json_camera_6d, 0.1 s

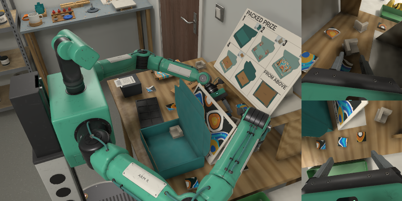R 338 197 1082, 1 64 77, 94 -26 20, 110. L 382 64 1459, 49 84 -22, -84 38 -39, 46. Base. Camera 1020, -7 -78 -62
{"right": {"position": [0.338, 0.197, 1.082], "rotation": [-0.333, -0.721, 0.607, 0.943, -0.262, 0.205], "gripper": 0.110}, "left": {"position": [0.382, 0.064, 1.459], "rotation": [0.244, -0.379, -0.893, -0.838, 0.381, -0.391], "gripper": 0.046}, "base": [0.000, 0.000, 0.000]}

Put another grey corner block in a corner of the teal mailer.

{"right": {"position": [0.338, 0.198, 1.082], "rotation": [-0.333, -0.722, 0.607, 0.943, -0.262, 0.205], "gripper": 0.110}, "left": {"position": [0.399, 0.076, 1.447], "rotation": [0.273, -0.361, -0.892, -0.824, 0.391, -0.411], "gripper": 0.046}, "base": [0.000, 0.000, 0.000]}
